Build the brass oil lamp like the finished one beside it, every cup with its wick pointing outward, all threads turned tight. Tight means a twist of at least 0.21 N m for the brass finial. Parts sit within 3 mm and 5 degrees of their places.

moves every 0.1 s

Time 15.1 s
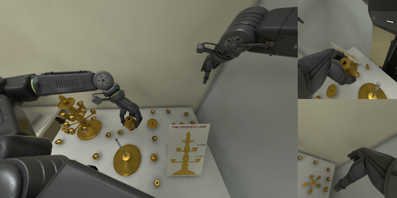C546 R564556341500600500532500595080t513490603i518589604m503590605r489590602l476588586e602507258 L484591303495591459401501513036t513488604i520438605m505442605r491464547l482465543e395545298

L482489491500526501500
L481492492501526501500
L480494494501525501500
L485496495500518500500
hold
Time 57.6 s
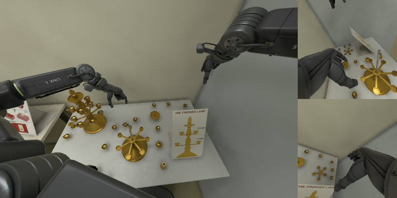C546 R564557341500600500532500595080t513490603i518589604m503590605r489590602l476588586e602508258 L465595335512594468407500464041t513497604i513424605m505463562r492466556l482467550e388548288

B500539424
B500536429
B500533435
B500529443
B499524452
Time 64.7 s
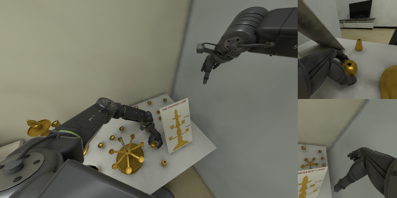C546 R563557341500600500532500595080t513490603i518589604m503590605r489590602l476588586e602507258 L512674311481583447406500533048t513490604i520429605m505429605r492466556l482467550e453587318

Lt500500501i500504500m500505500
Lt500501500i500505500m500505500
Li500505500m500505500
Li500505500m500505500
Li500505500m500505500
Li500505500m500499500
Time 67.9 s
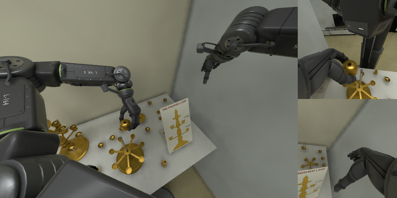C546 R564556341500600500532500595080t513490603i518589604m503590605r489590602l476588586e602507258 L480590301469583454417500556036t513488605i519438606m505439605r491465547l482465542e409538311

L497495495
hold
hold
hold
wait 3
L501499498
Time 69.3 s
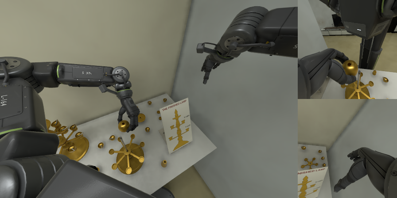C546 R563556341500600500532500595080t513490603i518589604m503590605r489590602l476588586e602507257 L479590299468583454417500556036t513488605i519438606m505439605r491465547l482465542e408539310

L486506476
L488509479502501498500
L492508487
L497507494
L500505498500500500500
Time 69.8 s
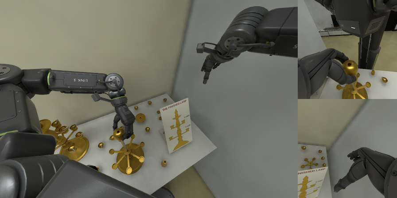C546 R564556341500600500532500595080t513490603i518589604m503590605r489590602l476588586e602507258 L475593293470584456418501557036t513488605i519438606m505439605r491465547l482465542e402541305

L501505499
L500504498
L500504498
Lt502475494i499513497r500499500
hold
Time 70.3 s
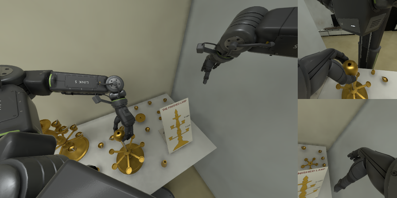C546 R564556341500600500532500595080t513490603i518589604m503590605r489590602l476588586e602507258 L475596293470584455417500557036t513488605i520438606m505439605r491464547l482465542e402542306

hold
hold
L501508499
L500519498
L500533499
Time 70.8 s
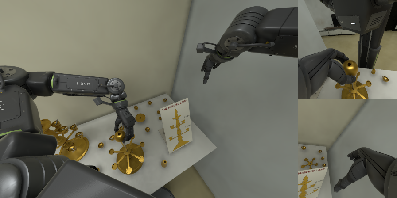C546 R563556341500600500532500595080t513490603i518589604m503590605r489590602l476588586e602507258 L475599293470584455417500556036t512488604i520438606m505439605r491464547l482465542e403543306

L500544499
L500551499e512514512
L500556499
L500557499
L500558499e513529510
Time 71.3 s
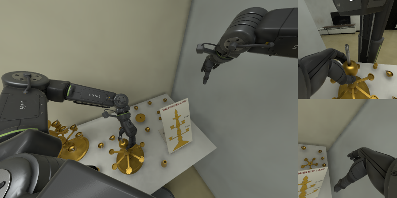C546 R563557341500600500532500595080t513490603i518589604m503590605r489590602l476588586e602507258 L475621293470584455417501556036t512488604i520438606m505439605r491464547l482465542e407550310

L500554499
L500550498
L500540499
L500531499
L500518499
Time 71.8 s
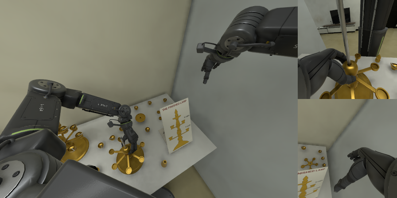C546 R563556341500600500532500595080t513490603i518589604m503590605r489590602l476588586e602507258 L475639293470584455417501556036t512488604i520438606m505439605r491464547l482465542e412560313

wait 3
L500500499t502481497i499510498m500508498
Lt501494499i500503499m500503499
Lt500501500i500499500m500499500
Lt500501500i500499500m500499500
Lt500502500i500498500m500498500
Lt500502500i500498500m500498500
Lt500505500i499494500m500493500r500501501l500500501
Lt500508500i499489500m500489500r500500503l501502502
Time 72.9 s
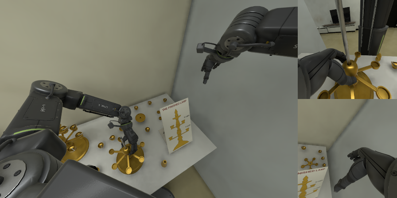C546 R563556341500600500532500595080t513490603i518589604m503590605r489590602l476588586e602507258 L475641293470584455417500556045t512492604i520434606m505435605r491464547l482465542e413561314

Lt500506500m500490500r500502505l500501503
Lr500501503l500501505
Lr500502503l500501504
Lm500499500r500501503l500500503
hold
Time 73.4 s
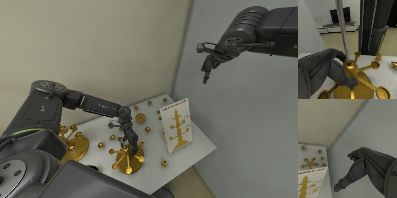C546 R563556341500600500532500595080t513490603i518589604m503590605r489590602l476588586e602507258 L475641293470584455417500556060t512498604i519424606m505425605r491467554l481467549e413561314

Ll501500501
L501499499t500499500r500500502
L501498500
L502497501l500500501
L504494505
L507489510
L506481520501497500500
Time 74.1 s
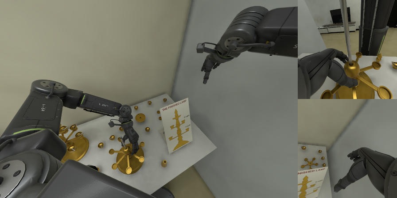C546 R563556341500600500532500595080t513490603i518589604m503590605r489590602l476588586e602507258 L476639295470584455417500556060t512497604i519424606m505425605r492467556l482467550e414560314

L502474528503494500500
L491469531506489500500
L478466527509484500500
L465466516510480500500
L457468504510478501500
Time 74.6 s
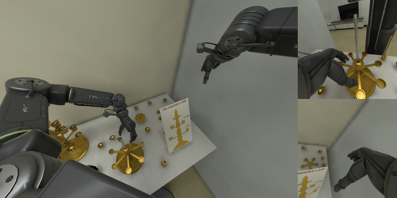C546 R563556341500600500532500595080t513490603i518589604m503590605r489590602l476588586e602507257 L471627306477588459409497542060t512497604i519424606m505425605r492467556l482467550e403554307

L452473491510478501500
L451479482509477502500
L452484476509477503500
L453488472507476504500
L454490469506476504500
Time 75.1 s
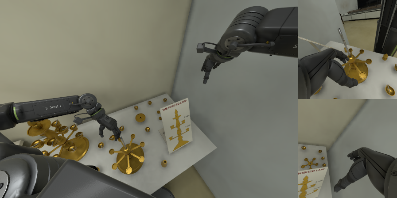C546 R564556341500600500532500595080t513490603i518589604m503590605r489590602l476588586e602507258 L453619301488593465401491511060t512497604i519424606m505425605r491467556l482467550e382555275

L453493468505476504500e485507403
L454495467505476504500e495495408
L454497467504476504500
L454499467503476504500
L454500468501476503500e516482424
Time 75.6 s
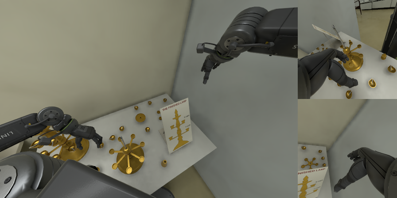C546 R564556341500600500532500595080t513490603i518589604m503590605r489590602l476588586e602508258 L434617289495595469404488476060t512497604i519424606m505425605r491467556l482467550e379555237

L454502469500476503500e520477433
L455504469500475502500e523472443
L455505470500475502500e523467454
L455506471500475501500e523468461
L455507473499476500500e518462476
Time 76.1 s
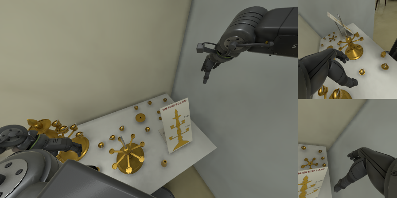C546 R564556342500600500532500595080t513490603i518589604m503590605r489590602l476588586e602508259 L416619278505595469418486445060t512497604i519424606m505425605r492467556l482467550e388544213

L456509474499476500500e513455492
L455510476499475499500e508454504
L454511477499475499500e505463508
L454513478499475499500e503479506
L454514479499475498500e502493500
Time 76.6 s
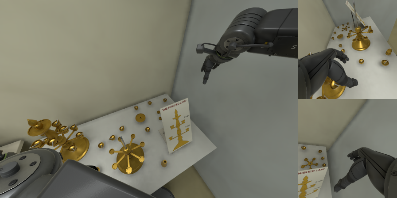C546 R564557342500600500532500595080t513490603i518589604m503590605r489590602l476588586e602508259 L399624269517594472441487420060t512497604i519424606m505425605r492467556l482467550e392530212

L455515480500475498500e501506496
L455516482500475497500e499516494
L455518485501476496500
L456520487501476496500
L456521490501476496500
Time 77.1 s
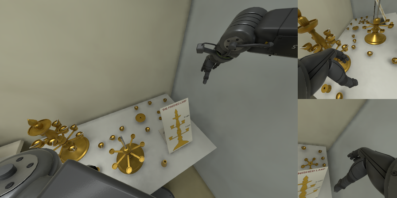C546 R564557342500600500532500595080t513490603i518589604m503590605r489590602l476588586e602508259 L380630263531593480471489405060t512497604i519424606m505425605r492467556l482467550e391536210

L457522492501476496500
L457523496501476495500
L458525499502476495500
L458526502503476495500
L459527505503476496500
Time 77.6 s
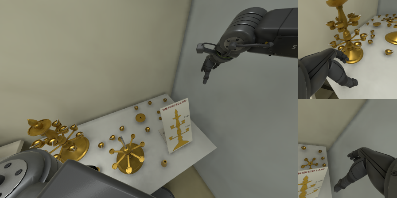C546 R564557342500600500532500595080t513490603i518589604m503590605r489590602l476588586e602508259 L363640262542590495504492400060t512497604i519424606m505425605r492467556l482467550e389550212

L461527508503475496500e496543511
L462528511504475496500
L464528515504475496500
L466529518505476496500
L467529522505476496500
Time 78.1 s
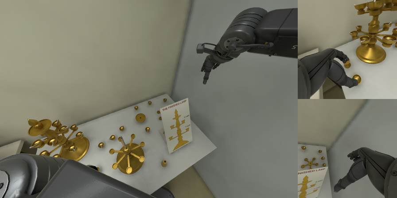C546 R564557342500600500532500595080t513490603i518589604m503590605r489590602l476588586e602508259 L348651267547587515537496407060t512497604i519424606m505425605r492467556l482467550e388568218

L469529524505476497500
L472528526505477497500e506545529
L476525526505478498500e508543527
L485518520504484498500e507532520
Le504517512
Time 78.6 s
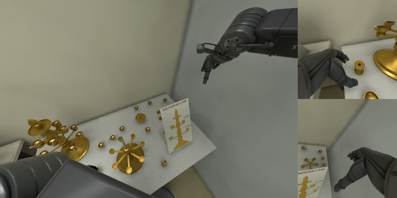C546 R564557342500600500532500595080t513490603i518589604m503590605r489590602l476588586e602508258 L336662277543583535563500422060t512497604i519424606m505425605r492467556l482467550e389585229

hold
L500500501
hold
hold
L505505506t500495500i500504500m500505500
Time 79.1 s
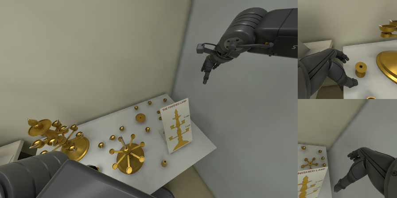C546 R564557342500600500532500595080t513490603i518589604m503590605r489590602l476588586e602508259 L336663278543583537565500424060t512497604i519424606m505425605r492467556l482467550e390586230

L510511512e505510501
L514518517i500504500e507515504
L516522518t500496500i500501500r500500499e509519506
L515522516t501488499i500505500m500505499r500500498l500500499e509519509
L512519512t500501500i500501500m500500499r500499500l500501500e508517509
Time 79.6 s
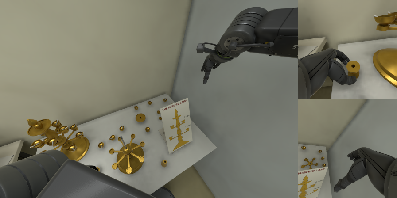C546 R564557342500600500532500595080t513490603i518589604m503590605r489590602l476588586e602508259 L341670285543583537565500424043t513486604i519431606m505432605r492467555l482467550e392591231

L508512507t500503500m500499500r500500501e505511507
Lr500500501
Ll501500500
hold
hold
Lt500494500i500504500m500505500
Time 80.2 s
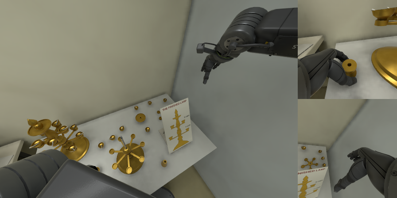C546 R564557342500600500532500595080t513490603i518589604m503590605r489590602l476588586e602508259 L342673286543583537565500424049t513492604i519430606m505430605r492466556l482468550e394594233

hold
Li500504500m500505500
Lt500496500i500505500m500505500
Lt500496500i500505500m500505500
Lt500496500i500505500m500505500
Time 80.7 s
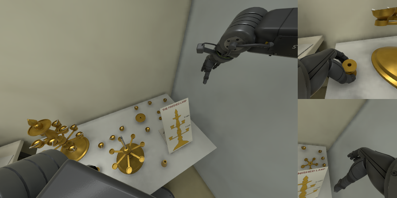C546 R564557342500600500532500595080t513490603i518589604m503590605r489590602l476588586e602508259 L342673286543583537565500424034t513484604i519437606m505438605r492466556l482467550e394594233

Lt500496500i500506500m500505500
Lt500496500i500506500m500505500
Lt500496500i500506500m500505500
Lt500496500i500506500m500505500
Lt500496500i500506500m500505500
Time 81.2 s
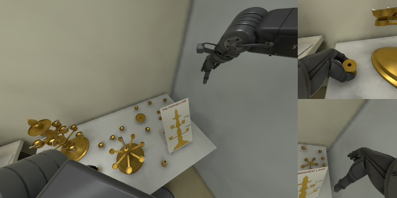C546 R564557342500600500532500595080t513490603i518589604m503590605r489590602l476588586e602508259 L342673286543583537565500424021t513479605i519446606m505444606r492466556l482467550e394594233

Lt499500500i500506500m500500499
Lt500501500i500506500
Li500506500
Lt500493499i500503499m500503500
Lt501484496i499505497m500506498r500500498l500500498
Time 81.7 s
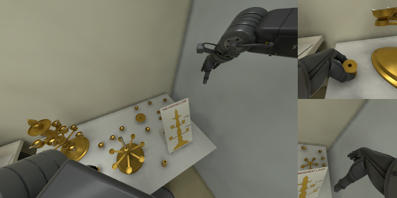C546 R564557342500600500532500595080t513490603i518589604m503590605r489590602l476588586e602508258 L342673286543583537565500424019t513479605i520452606m505445605r492466556l482468550e394594233

Lt502478493i499507496m500509497
Lt502479493m499510496r500500497
L500496499t501480494i498508497m499512496l501500498
L500490499t500486496i499505498m499509497r500500498
L502481495500502501500r500500498l501499498
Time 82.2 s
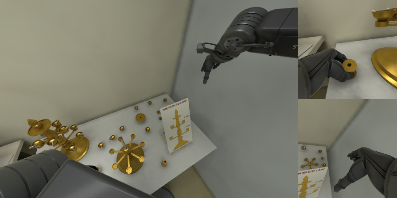C546 R564557342500600500532500595080t513490603i518589604m503590605r489590602l476588586e602508258 L342672286542583537565500424017t513477604i520452605m505444605r492467552l483467547e394594232

L505472489500506501500t501486496r500500498l500500498
L509466483500511501500t501485496i499506498m500510496r500500498l500500498
L511465480500517501500t502483495m500511496r500500498l500500498
L513466479500522501500t502481494i498507497m500512495r500500498
L514468479500524501500t502480494i498508497r500499498l500499499
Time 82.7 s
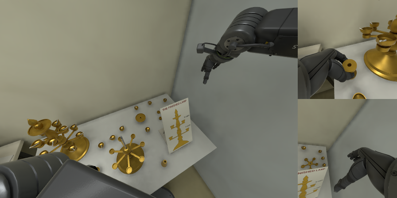C546 R564556342500600500532500595080t513490603i518589604m503590605r489590602l476588586e602508259 L346659279547584527549501413017t513477604i520452605m506444605r492467549l482467544e391584222

L516468480500526501500
L518468480500526501500l500499499
L519468480500526501500
L521468481501526501500
L523468482501526500500r500499499l500499499
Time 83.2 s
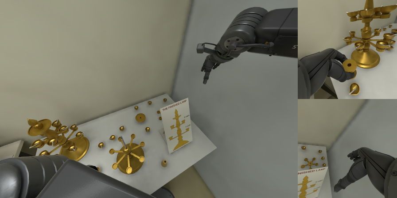C546 R564557342500600500532500595080t513490603i518589604m503590605r489590602l476588586e602508259 L353647271551585510516501401017t513477604i519452605m506444605r492466548l482466543e389574218

L525468483501526500500e495469493
L527468484500526500500e494462495
L530468486500526500500e492456499
L533468487500526500500i499507498r499499500e493452501
Re500500500 L536468489501526500500e493449506
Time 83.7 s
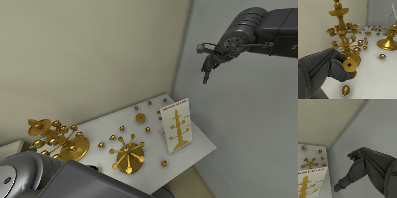C546 R564557342500600500532500595080t513490603i518589604m503590605r489590602l476588586e602508259 L364635265550586491481501402017t513477604i520451605m506444605r492465547l482465542e387559215

L538468492501525499500e495448509
L541467495500525499500e496446514
L544467498500525499500e497445520
L548468500500526499500m499513494e498443528
L552469504499526498500e501447529
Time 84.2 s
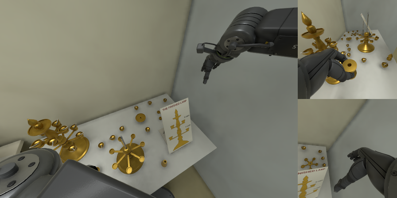C546 R564556342500600500532500595080t513490603i518589604m503590605r489590602l476588586e602508259 L381622263544586474448501415017t513477605i520452605m506444605r491464547l482465542e386536221

L556470507499525498500e504455524
L560470511499525498500e506463519
L562470515499525498500e506469517
L564470519499524498500e505475519
L565472523499523498500e503480520
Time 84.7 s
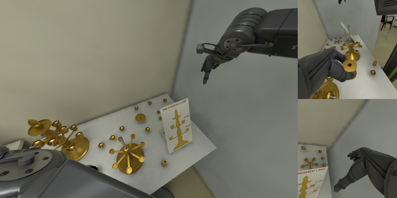C546 R564557342500600500532500595080t513490603i518589604m503590605r489590602l476588586e602508259 L404611268533585459422500437016t513478605i520452605m506446604r491464547l482465542e388520229

L566474525499521498500e501486523
L566476527499519499500m498510496e498491526
L566477529499517499500e495497530
L565478530499515499500
L565478532499514499500
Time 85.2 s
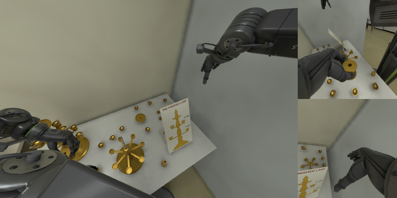C546 R564557342500600500532500595080t513490603i518589604m503590605r489590602l476588586e602508258 L430602280522584450409499459016t513478605i519452605m505447604r491464547l482465542e387516240

L564479533500512499500
L564480534500511499500
L564480534500510499500e489530552
L564480534500509498500
L564479534500508498500
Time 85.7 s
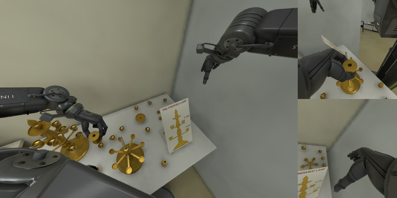C546 R564557341500600500532500595080t513490603i518589604m503590605r489590602l476588586e602508258 L455594293513583445403499475016t513478605i519452605m505447604r491464547l482465542e384524260

L561481532500507499500
L556483529500506499500
L544487522
L527491514
L513495506
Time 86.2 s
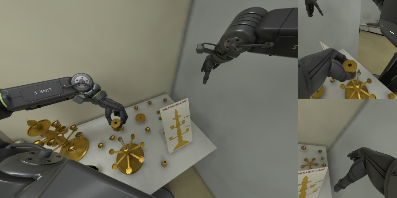C546 R564557341500600500532500595080t513490603i518589604m503590605r489590602l476588586e602507258 L472589302509582444402499482016t513478605i519452605m505447604r491464547l482465542e384549280

Lt502479493m500508497
hold
hold
L504501489499500499500
L506503478498500498500
